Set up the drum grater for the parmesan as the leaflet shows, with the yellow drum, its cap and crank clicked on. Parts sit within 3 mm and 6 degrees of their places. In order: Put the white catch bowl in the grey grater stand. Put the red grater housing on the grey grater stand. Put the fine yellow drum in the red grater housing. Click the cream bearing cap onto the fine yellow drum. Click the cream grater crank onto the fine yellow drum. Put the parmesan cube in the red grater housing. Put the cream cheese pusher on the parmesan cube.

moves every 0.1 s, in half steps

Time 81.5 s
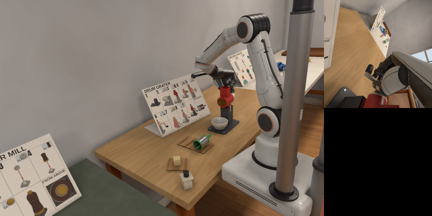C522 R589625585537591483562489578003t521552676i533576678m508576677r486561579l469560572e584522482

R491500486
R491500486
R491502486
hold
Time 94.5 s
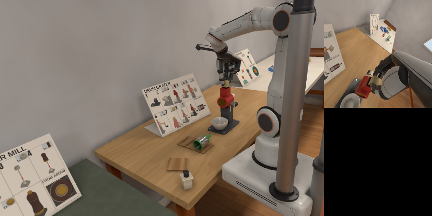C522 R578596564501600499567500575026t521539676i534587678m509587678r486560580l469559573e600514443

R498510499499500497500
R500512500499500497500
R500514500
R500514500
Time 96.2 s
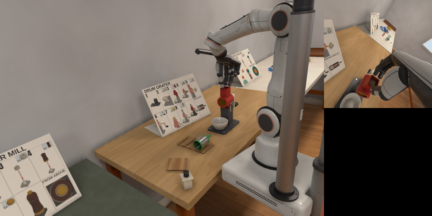C522 R578601564502600499567499574038t521534677i534593678m509593678r486560581l468559574e599514444

Rt500499500i500505500r500498508l501497507
Rt500503500r500498506l501499504
R501494498t500501500i500503500m500503500l502497505
R499474497t500497500i500506500m500505500r500500503l501498504
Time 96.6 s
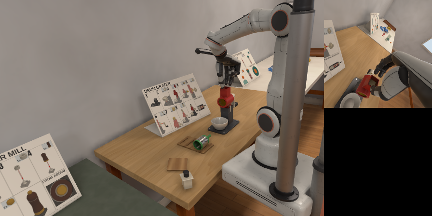C522 R578600564502600499567499574041t522535677i534597678m509598678r486557587l469556579e600514444

R496452491499498502500r500500503l501498504
R478446468499492502500r500500503
R460456440499484502500r500500503l501501502
R447472422499480502500t500499500r500500503
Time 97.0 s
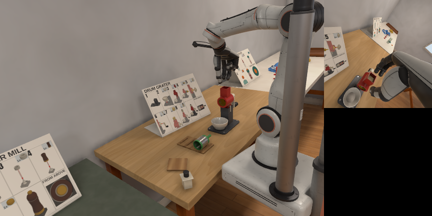C522 R572590555501600499560500580050t521531677i534602678m509602678r486557592l470555583e603515437

R442486413496480503500r500500503l500501502
R441496412496480503500
R438502408496480503500
R441508407495482502500
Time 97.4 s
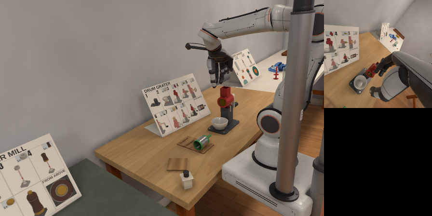C522 R559589535501600499548500588050t521531677i534602678m509602678r486557594l470555585e615518429

R443510408494484503500
R444514409494484503500
R443516406494482503500
R446518410495484502500
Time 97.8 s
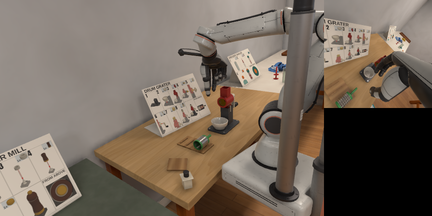C522 R546592515500600499537501593050t521531677i534602678m509602678r486557594l470555585e626521430

R447522408495484502500
R445524407495484502500
R446524406495484502500
R448526406495482502500
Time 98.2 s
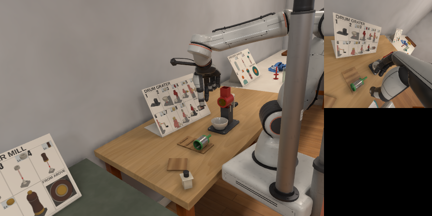C522 R534596495501600499526501596050t521531677i534602678m509602678r486557594l470555585e631521441

R450530407495482502500
R450532407495484502500
R451532410496484500500
R453534409496482500500
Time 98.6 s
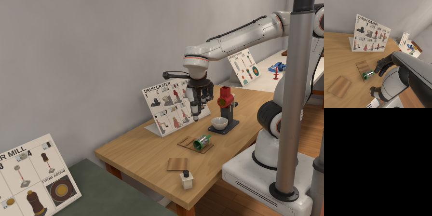C522 R523603475502600499514501599050t521531677i534602678m509602678r486557594l470555585e625518450

R454538408496482503500
R456542408496480503500
R458544409497480501500
R459546410497478501500
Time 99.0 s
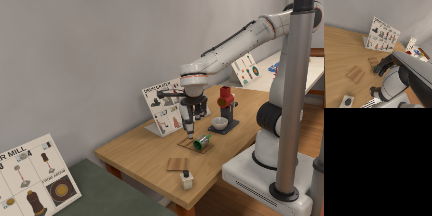C522 R514612455502600500500500600050t521531677i534602678m509602678r486557594l470555585e612515453

R460550413497476501500
R467558421498476504500
R477564433498476504500
R488560459498484504500
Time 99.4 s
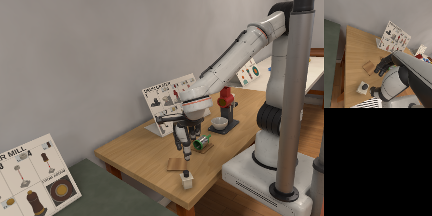C522 R507625439501600502483498598050t521531677i534602678m509602678r486557594l470555585e600514450

R495548484496492503500
R501528498
hold
hold
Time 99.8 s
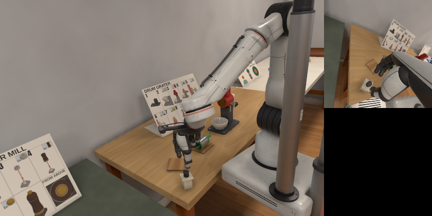C522 R507630438500600501481499598050t521531677i534602678m509602678r486557594l470555585e597514448

hold
R499500502500500500500
hold
R501512503t500506500i500495500m500494500
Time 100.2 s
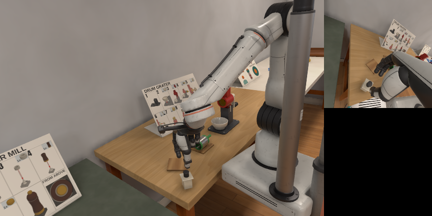C522 R506630438500600501481499598050t521531677i534602678m509602678r486557594l470555585e597514448

R501534503
R501550503i500495500m500494500
R502554501t500504500i500495500m500494500
R502548501t500504500i500495500m500494500
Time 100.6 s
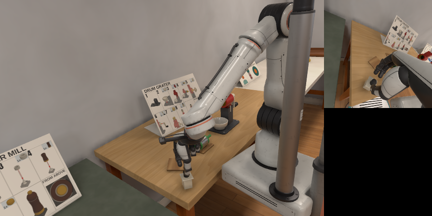C522 R506641438501600501481499598035t522538677i534595678m509593678r486557594l470555585e591514445

R502542501t500504500i500495500m500494500
R503528504t500505500i500495500m500494500
R504512502t500505500i500495500m500494500
Rt500505500i500495500m500494500
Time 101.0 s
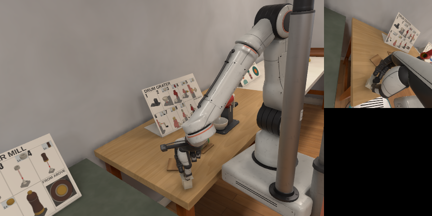C522 R507646438501600501481499598023t522543677i534589678m509586678r486557594l470555585e587515443

Rt500505500i500495500m500494500
Rt500505500i500495500m500494499
Rt499500500i500495500m500499499
Ri500495500
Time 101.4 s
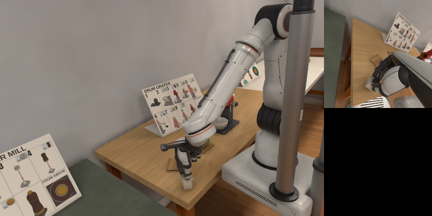C522 R507646438500600501481499598017t522545677i534583678m509583679r486557594l470555585e587515443

R501498503i500495500
Ri499494500
Ri499497500
Rt501511497i499497498m500496498r500500499l500500499
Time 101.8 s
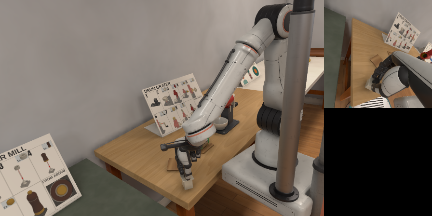C522 R507646438500600501481499598017t521543677i534579679m509584678r486557594l470555585e587515443

Rt502518495i499495497m499493497r500500496l501500496
Rl501501496
Ri498493498m499493497r500500496l501501496
Rt501515496m500492497r500500496l501501496
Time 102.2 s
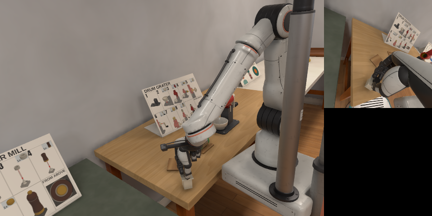C522 R507646438500600501481499598014t521546676i534579678m508583678r486557589l470556580e587515443

Rr500500496
Rt501516496r500501496l500501497
Rr500501496l500501497
Rt502517495i499492497m499491496r499501496l500501497
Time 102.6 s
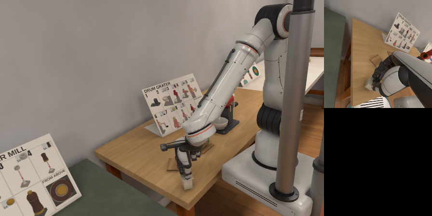C522 R507646438500600501481499598013t521547677i534579678m509583678r486558584l470558576e587515443

R501494503r499501496l500501497
R500474504i498492497l500501497
R501452507500502500500t502518495r500502498l500501498
R509434521501508503500i498492497m500490496r500502498
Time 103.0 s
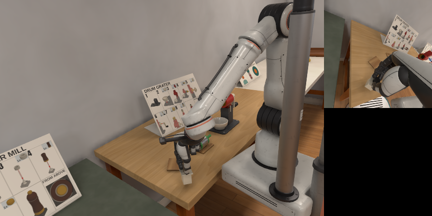C522 R507639439500600501482499598013t521547677i534579678m508583678r486559581l469559573e591514445

R520428540500516504500t502519494
R529430561500522504500t502520494i498491497r499502499
R536438573502526505500
R537442579502526505500m500489495
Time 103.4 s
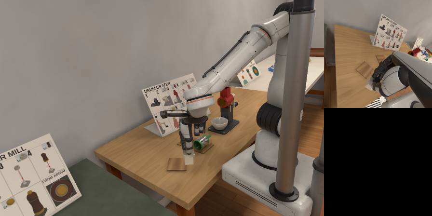C522 R513625452495600500498500600013t521547677i534579678m509583678r485561580l469559572e605515452

R539442584504524505500
R542446586507524504500
R543450584507522504500
R542450586508522502500
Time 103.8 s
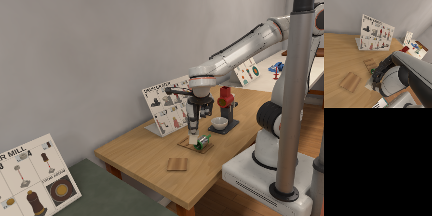C522 R521613470492600503515498599013t521547677i534579678m509583678r485561580l469559572e621518454

R541452585508520502500
R542454586508520502500
R544454587509520500500
R544456587509518500500
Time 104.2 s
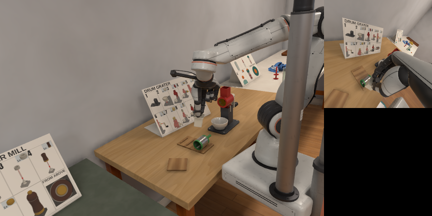C522 R530603489490599507529496596013t521547677i534579678m509583678r485561580l469559572e632521449

R544458587509518500500
R546460588510518498500
R546460588510518498500
R546462588510518498500
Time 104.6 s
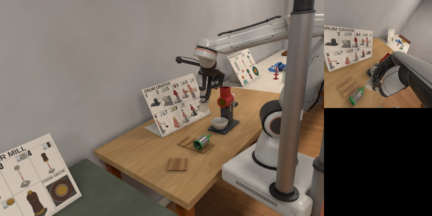C522 R539595505491599512539493592013t521547677i534579678m509583678r485561580l469559572e635523438

R549462587510516498500
R550464588509516496500
R550464585511516497500
R552466589511516497500
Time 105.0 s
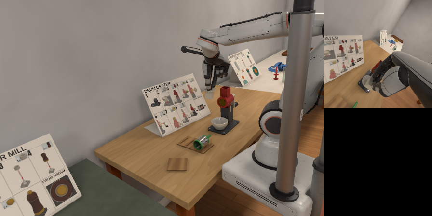C522 R551586526494598517550488586013t521547677i534579678m509583678r485561580l469559572e630523429

R555470588508516498500
R555472588509516496500
R557474585509516496500
R559478584509516496500
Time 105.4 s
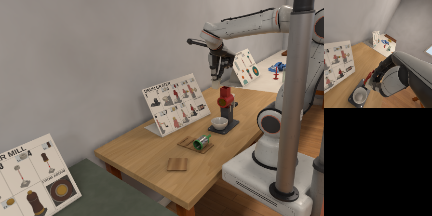C522 R563580545497598521559485579013t521547677i534579678m509583678r485561580l469559572e620520426

R563482581509516496500
R567494574510516494500
R563508561509514496500
R541526538506510497500
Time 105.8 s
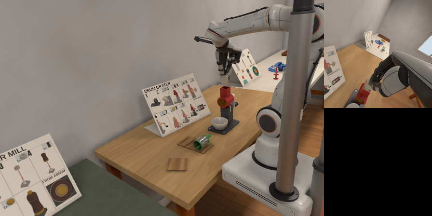C522 R575580558501597524566481573013t521547677i534579678m509583678r485561580l469559572e611518428

R518536517
R504528505
Rt501519494i498491496
hold
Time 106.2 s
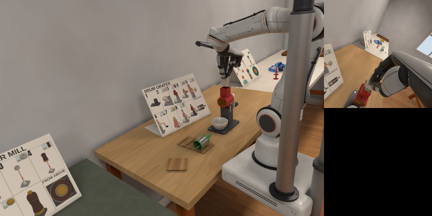C522 R577585560502597526567479571013t521547677i534579678m509583678r485561580l469559572e609517429

hold
R500510500501502498500
R501518498
R500516496501500498500
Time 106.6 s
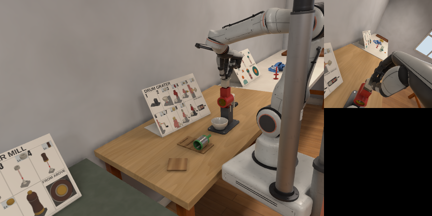C522 R577587560504596526568478570013t521547677i534579678m509583678r485561580l469559572e609517429

R502506492
R500502491
R500502491497500501500
R501506503489500499500
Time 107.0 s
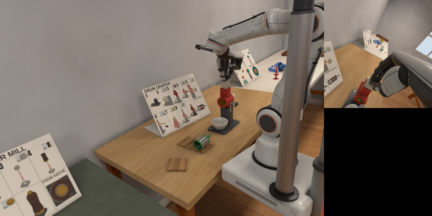C522 R577588558504597525567479571013t521547677i534579677m509583678r485561580l469559572e610517428

R500510516480500499500
R500514525475500500500
R499516527473500499500
R499516522478500499500
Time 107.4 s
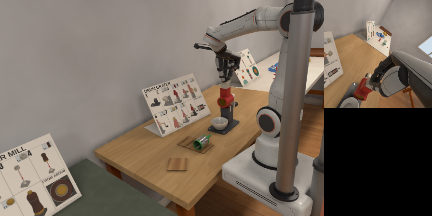C522 R577592563505600507567492574013t521547677i534579677m509583678r485561580l469559572e603515438

R500514516487498500500
R501506507496500500500
hold
R500500500500500500500
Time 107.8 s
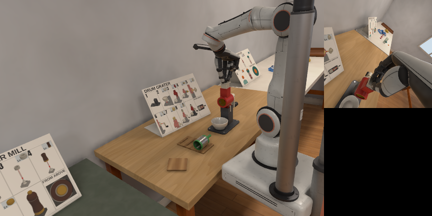C522 R577593564505600502567495574013t521547677i534579677m509583678r485561580l469559572e600514443

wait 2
R502498501t501514496i498494498m499491496
Rt500505499i499498500m500497499
Rt500499500i500501500m500501500
Rt500499500i500501500
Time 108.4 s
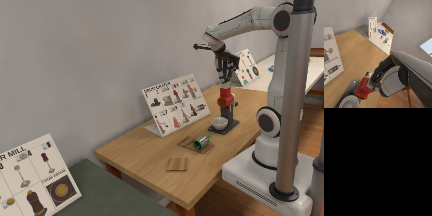C522 R577593564505600502567495574016t521545677i534580678m509585678r485561580l469559572e600514443

Rt500498500i500502500m500502500
R500494500t500498500i500502500m500502500
R501478498t500495500i500508500m500506500r500499502l500499502
R500460496t500490500i500514500m500511500r500500505l500499504
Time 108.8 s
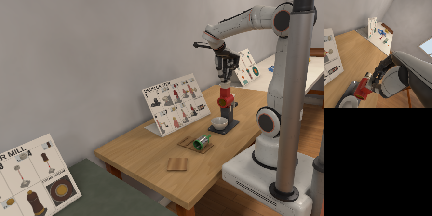C522 R577590564505600502567495574025t521541677i534585678m509589678r485561581l469559573e601514442

R502448483t501487500i500518500m500514500r500499506l500498504
R504444471t501484500i500519500m500516500r500499504l501498508
R509450453t500484500i500518500m500516500r501496506
R512458439t500490500r500497507l501501504
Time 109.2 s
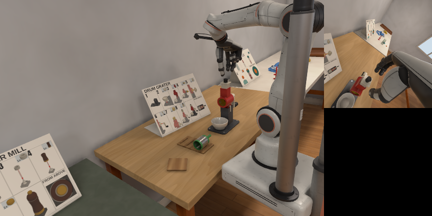C522 R579579556504600503567495574065t521523677i534609678m509609678r486558588l469556582e604515436

R513460432r500498505l501500502
R512462434r500500503l501500502
R510470447r500500502
R507480461l500499501
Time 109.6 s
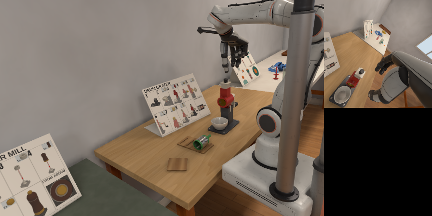C522 R581571543504600504567495574071t521520677i534612678m509612678r486557593l470556584e611518425

R504490480l500499501
R501498494
hold
hold
